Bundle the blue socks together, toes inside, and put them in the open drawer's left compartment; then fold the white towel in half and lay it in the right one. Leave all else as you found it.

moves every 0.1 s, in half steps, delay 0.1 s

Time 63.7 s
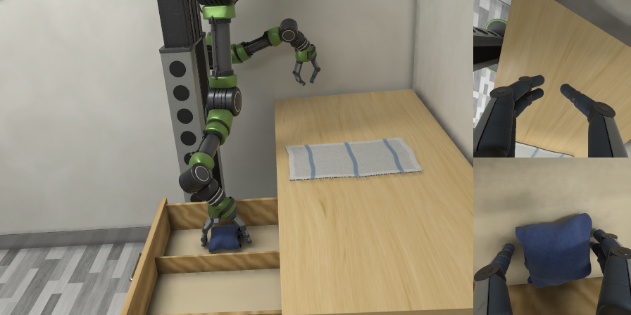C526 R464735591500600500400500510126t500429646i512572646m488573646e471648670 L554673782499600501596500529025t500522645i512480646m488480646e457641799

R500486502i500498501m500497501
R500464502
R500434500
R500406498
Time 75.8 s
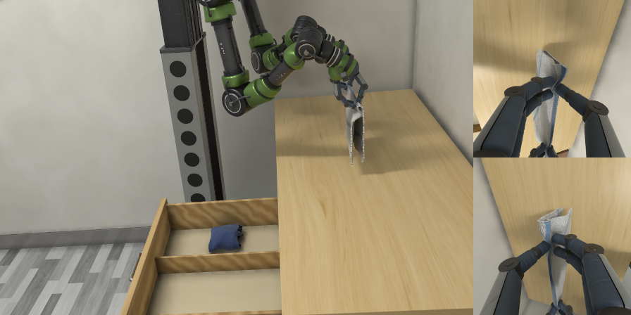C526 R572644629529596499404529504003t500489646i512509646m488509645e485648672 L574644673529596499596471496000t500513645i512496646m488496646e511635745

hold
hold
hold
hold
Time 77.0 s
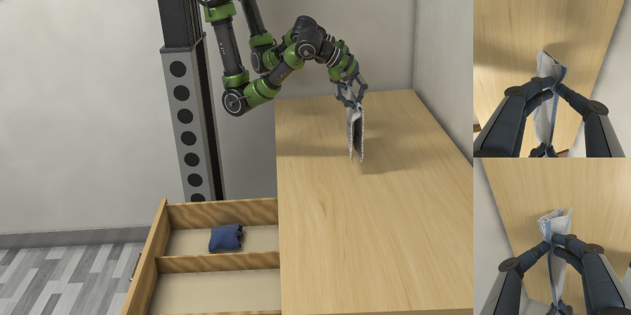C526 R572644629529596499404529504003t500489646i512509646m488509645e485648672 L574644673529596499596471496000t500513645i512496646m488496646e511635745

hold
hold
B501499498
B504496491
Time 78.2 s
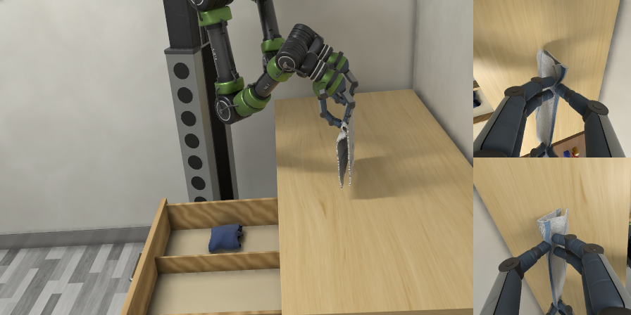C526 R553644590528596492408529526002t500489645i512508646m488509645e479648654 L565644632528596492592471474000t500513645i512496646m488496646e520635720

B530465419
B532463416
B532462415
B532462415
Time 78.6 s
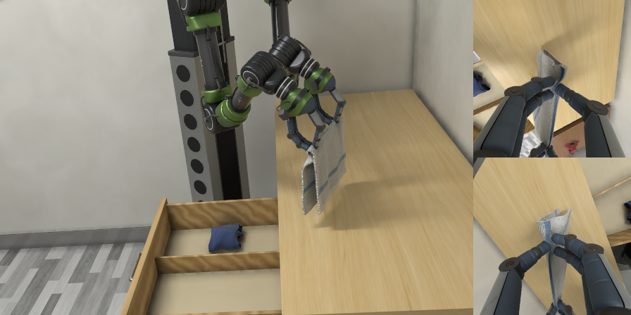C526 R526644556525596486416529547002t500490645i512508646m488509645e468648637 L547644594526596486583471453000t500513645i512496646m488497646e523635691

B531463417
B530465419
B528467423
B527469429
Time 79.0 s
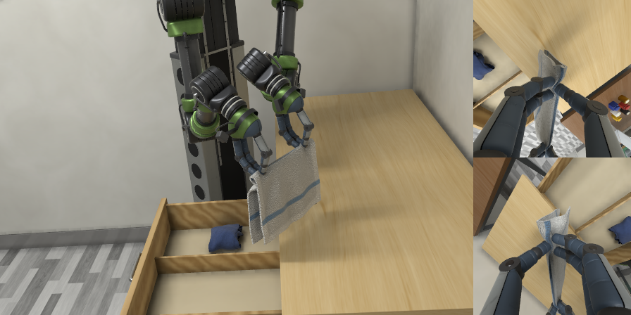C526 R490644529522596481430529565002t500490645i512508646m488509645e453648621 L520644561522596481570471435000t500512645i512496646m488497646e520635660

B525472436
B522475443
B518479451
B515483460
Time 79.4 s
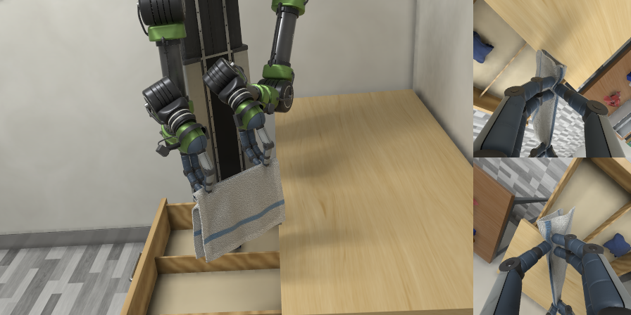C526 R459644515518596477443529577001t500490645i512508646m488509645e439648611 L494644541518596477557471423000t500512645i512496646m488497646e512635638

B512488470
B508493481
B503497492
hold
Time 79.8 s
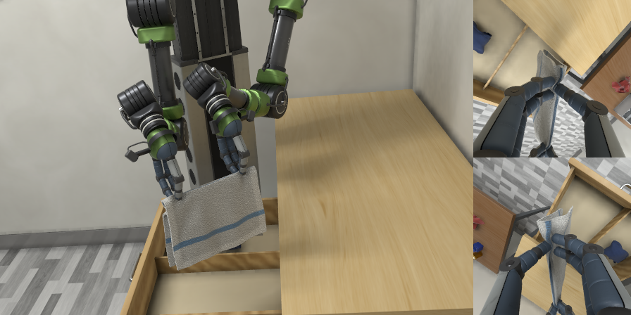C526 R445644510516596476449529581001t500491645i512508646m488509645e432648608 L482644534516596476551471419000t500512645i512496646m488497646e506636627

hold
hold
hold
hold
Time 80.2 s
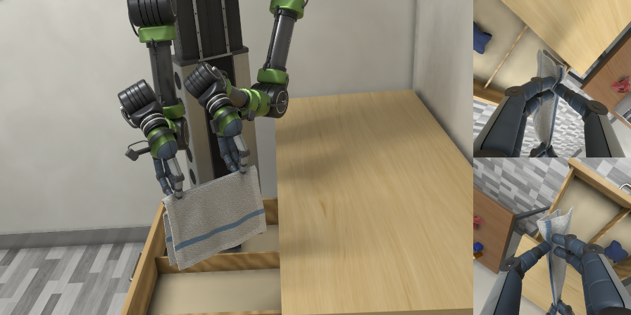C526 R446644511516596476449529581001t500491645i512508646m488509645e431648608 L483644535516596475551471419000t500512645i512496646m488497646e506635627

hold
hold
hold
L502498504
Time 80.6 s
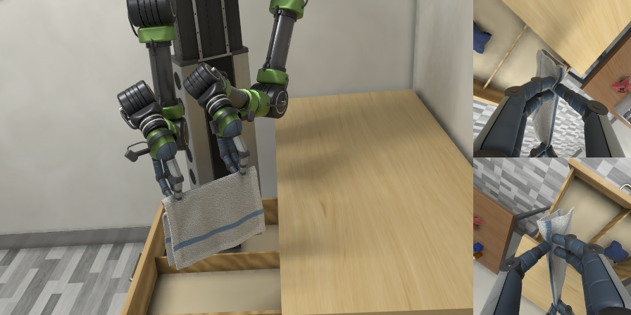C526 R446644511516596476449529581001t500491645i512508646m488509645e431648608 L483644534516596476551471419000t500512645i512496646m488497646e506635627

hold
hold
hold
hold
hold
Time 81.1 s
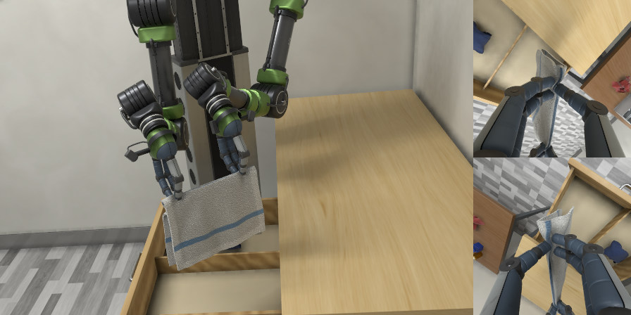C526 R446644511516596476449529581001t500491645i512508646m488509645e431648608 L483644534516596476551471419000t500512645i512496646m488497646e506635627

hold
hold
hold
R501498503
hold
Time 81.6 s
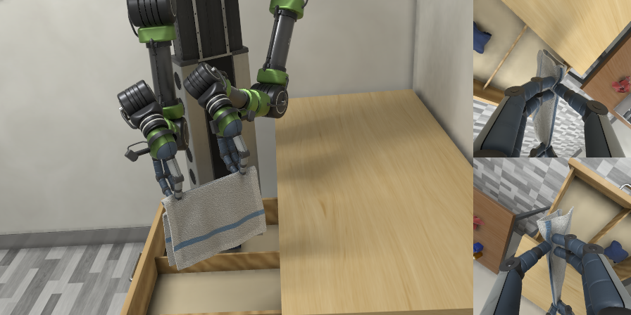C526 R446644511516596476449529581001t500491645i512508646m488509645e431648608 L483644534516596476551471419000t500512645i512496646m488497646e506635627

hold
hold
hold
R494506494502506501500 L502506475503514499500
R487512484503510502500 L504512447506528499500
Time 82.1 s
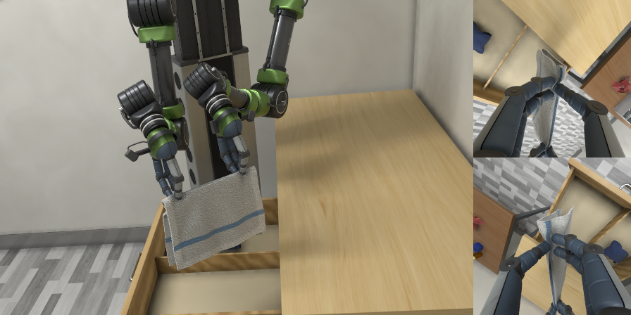C526 R446644511516596476449529581001t500491645i512508646m488509645e431648608 L483644534516596476551471419000t500512645i512496646m488497646e506635627

R479520477503516502500 L506518422507540500500
R479522474505518503500 L506522412507544500500
R481522475505518503500 L503522408506546499500
R482522476505518503500 L502522410507546497500
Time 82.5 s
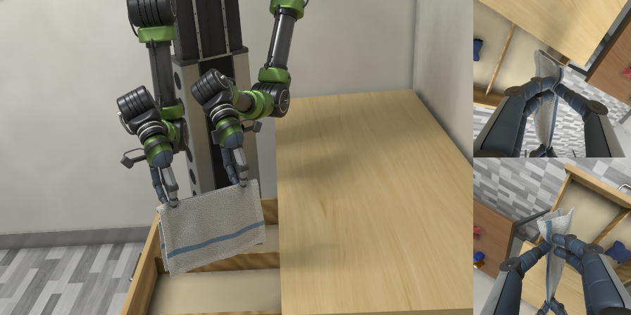C526 R443648507513597477455526585001t500491645i512508646m488509645e431647606 L483648522512597477533474409000t500512645i512496646m488497646e507633622

R484522477504518501500 L499520408507546497500
R484524477504516501500 L498524410507546497500
R488536475504516501500 L497536411507544497500
R491552474506514499500 L497554418508540496500
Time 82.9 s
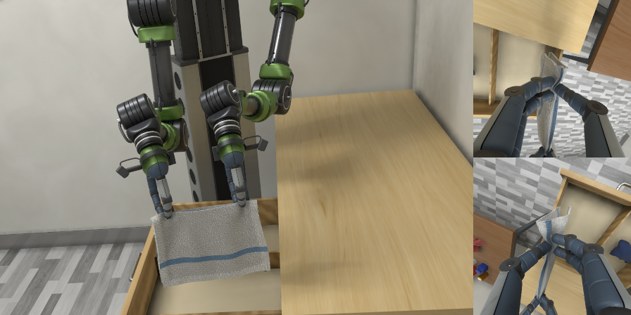C526 R440652503510597479463523590001t500491645i512508646m488509645e431647604 L483652507508597479509479403000t500512645i512495646m488497646e508628613

R494576477508512498500 L497576436509528494500
R496592478510510499500 L498592453509514494500
R496604481512508501500 L498604467509504494500
R498608484512506501500 L500608478509500494500
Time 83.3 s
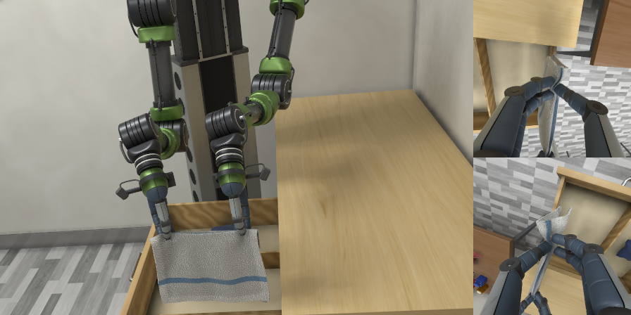C526 R439664498509598483470519593001t500491645i512508646m488509645e431647604 L482664496509598484494484401000t500512644i512495646m488497646e508621605

R499608497511504498500 L501610496511500495500
R500606514511504498500 L503608514511500495500
R502598540510504499500 L504600541509500497500
R504588563510504499500 L505590561508500496500
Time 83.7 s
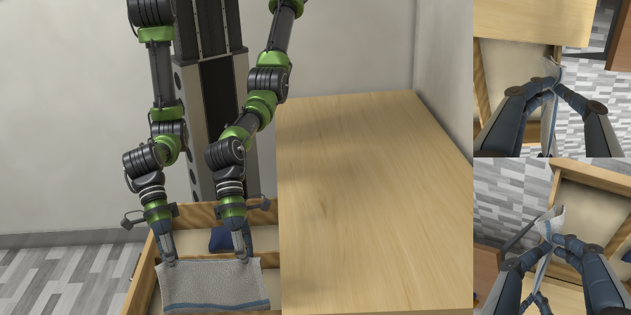C526 R438682498510599490472512595001t500491645i512508646m488509646e431647604 L482682495512599490494491401000t500512644i512495646m488497646e506614599

R504582577509504501500 L506586578508498496500
R503580582509504501500 L505580583507498497500
R503580582507504500500 L505580583508498498500
R503582582508504498500 L506582581509498497500
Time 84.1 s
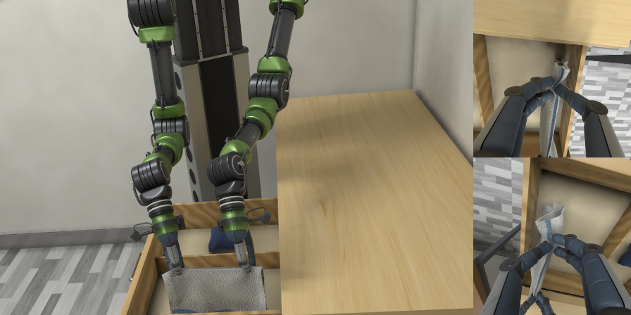C526 R439696509509599495474507596001t500491645i512508646m488509646e432648614 L482696507514599494494495400000t500512644i512495646m488497646e507620605

R504582580510506499500 L506582581509498497500
R504580580510506499500 L506582581509500497500
R503580582510504499500 L505582583509500497500
R505580583510504499500 L505582583509500497500
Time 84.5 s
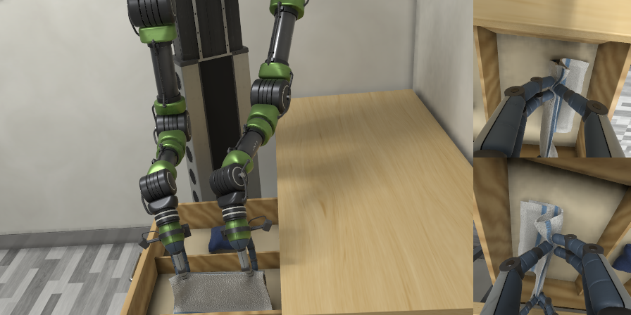C526 R440710522510600500477502597000t500491645i512508646m488509646e432648625 L483710520516599500495501400000t500512644i512495646m488497646e508627612

R505580583510504499500 L505582583509498497500
R505580583509504501500 L506580581
R503578582507504500500 L506580581508498498500
R504576580507504500500 L506576581508498498500
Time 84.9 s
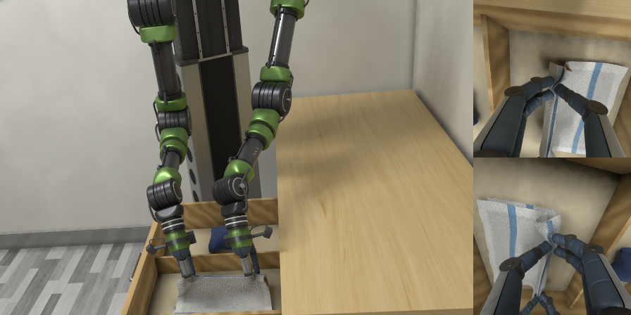C526 R441723535510599505479497598000t500491645i512508646m488509646e432648633 L484723533517598505496505400000t500512644i512495646m488497646e509631618

R503564572507504500500 L506564571
R503550557506504499500 L505550561506500499500
R501530539 L503530538
hold
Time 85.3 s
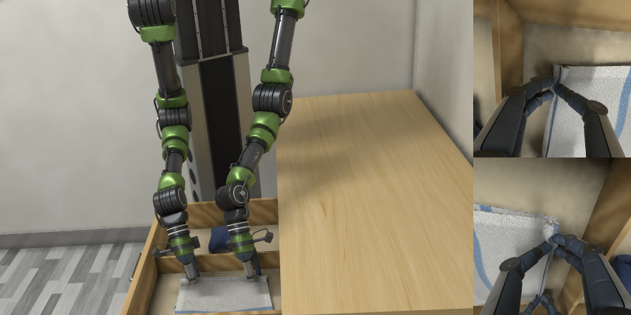C526 R441734547511599509481493598000t500491645i512509646m488509646e432647639 L484734544518598508496509400000t500512644i512495646m488497646e510635624

hold
R499502504502500501500
R501500503
hold
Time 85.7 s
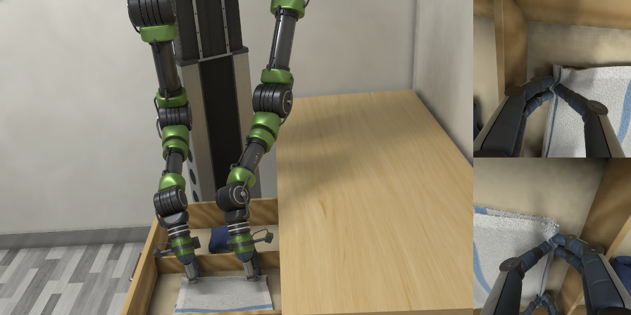C526 R441735548511599509482493598000t500492644i512509646m488509646e432646641 L484735546518598509496509401000t500512644i512495646m488497646e510635625

R501500503
hold
R501498503500500500500 L501498503500500500500
hold
hold
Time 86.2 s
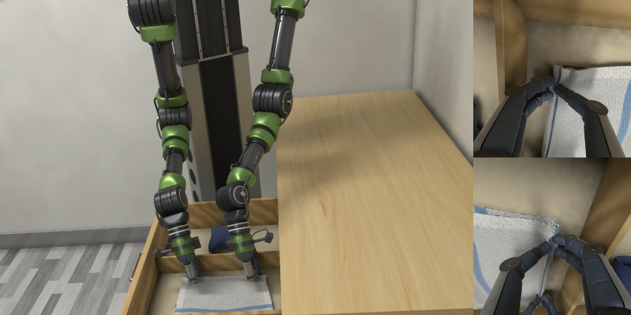C526 R441735548510599509482493598000t500492644i512509646m488509646e432646640 L484735546518598509496509401000t500512644i512495646m488497646e510635625

L502500501
L501498503
hold
hold
hold
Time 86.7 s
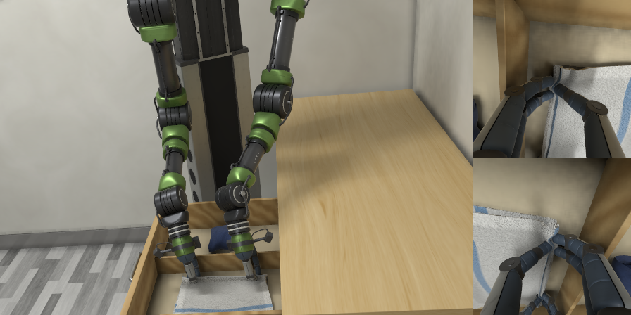C526 R441734548510599509482493598000t500492644i512509646m488509646e432646641 L484734546518598509496509401000t500512644i512495646m488497646e510636625

hold
Rt500513494i500490496m500491496 Lt500487494i500509495m500508496
Rt500502498i500499499m500499499 L502500501t500497498i500499498m500498499
Rt500490500i500510500m500509500 Lt500507501i500487500m500486501
Rt500486501i500513501m500512501 Lt500511501i500484500m500482501
Rt500485502i500514501m500513501 Lt500513502i500484501m500483501
Rt500487501i500508500m500511501 Lt500511501i500491500m500486500
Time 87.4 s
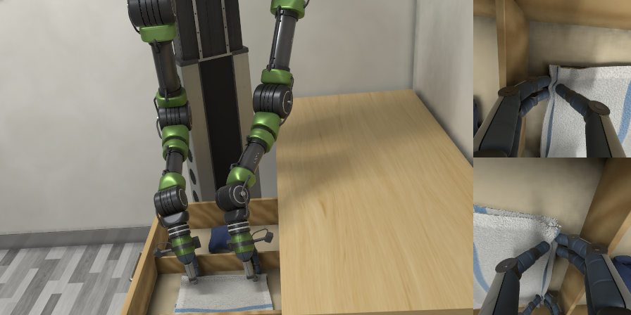C526 R441734548510599509482493598013t500485644i512515646m488514646e432646641 L484734546518598509496510401012t500516644i512486646m488488646e510636625

Rt500490501i500503500m500510501 Lt500508501i500495500m500489500
Rm500509501 Lm500490500
R501488506i500499500m500509501 L501490506t500504501i500498501
R501470503500498500500m500509501 L502472504i500498501m500491501
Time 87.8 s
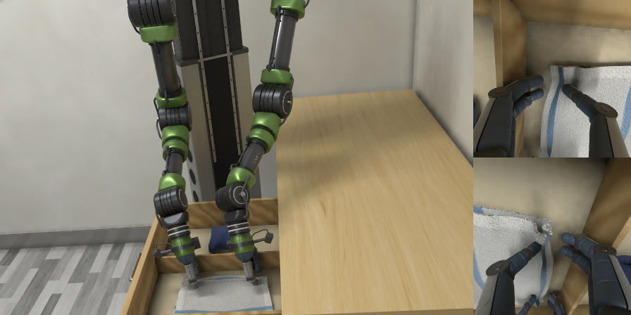C526 R441734547510599510482492598030t500474645i512523647m488520646e432646640 L484734545518598509496510401029t500525645i512478646m488480646e510635624

R501444496500494500500t500499501m500509501 L504446498t500502501i500499501m500491501
R500418486500492500500t500502500 L503418488t500499500i500501500
R496400473496490499500t500505500m500503500 L502400475496500499500t500496500m500496501
R494390462493488500500m500496499 L502390461493500500500t500496499m500504500
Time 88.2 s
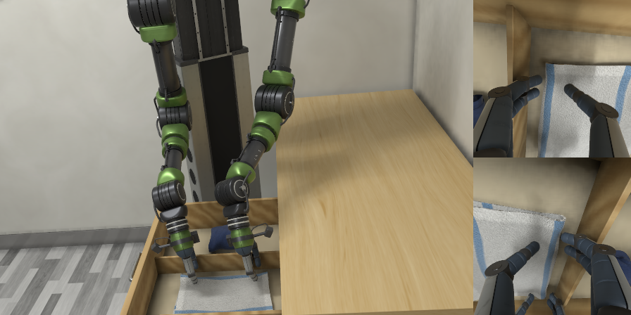C526 R441727547510599510479492598036t500472646i512522646m488528647e432646641 L485728544518598509497510401036t500528646i512477647m488472646e512637628

R492388454487488501500m500494499 L502390453488500499500m500506500
R491388448487488501500 L503388449487500501500m500506500
R489390447486488500500m500497500 L504388447486500500500t500499500m500504500
R489390447486490500500 L506388448486500500500
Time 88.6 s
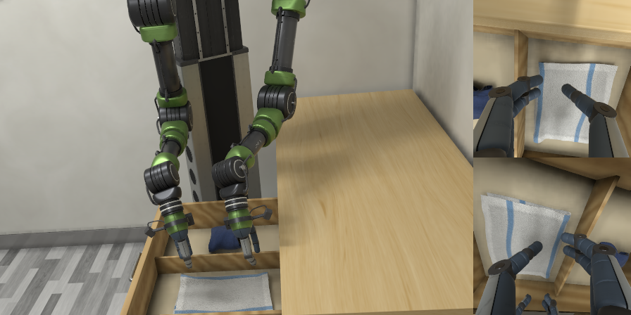C526 R440710540509599505473497596030t500476646i512522646m488524646e433646640 L485710537518598504497505400030t500524645i512478647m488476647e513638629

R490394450487490501500 L507394450487500501500
R493404457488492499500 L506404456488500499500
R494426465491492499500 L504426464
R496456481 L502456479
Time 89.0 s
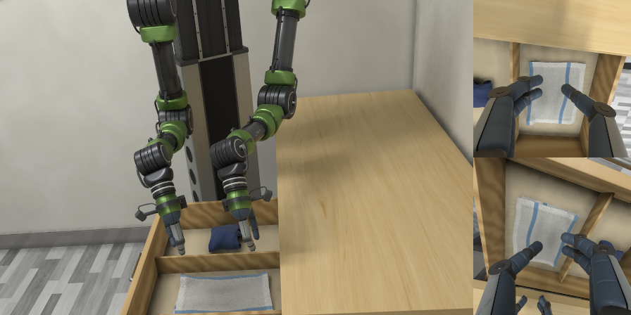C526 R438693531509600498468505594029t500476646i512522646m488522646e433647634 L486693528517598497497497400028t500523645i512478647m488478647e513637626

R498480492497498501500 L502480494497500501500
L502494501
R502498504
hold
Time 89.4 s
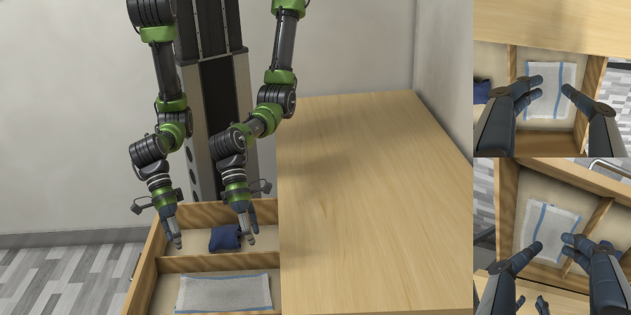C526 R437687528509599496466507594029t500476646i512522646m488522646e433648632 L486687525517598494497495400028t500523645i512478647m488478647e513636625

hold
hold
hold
hold
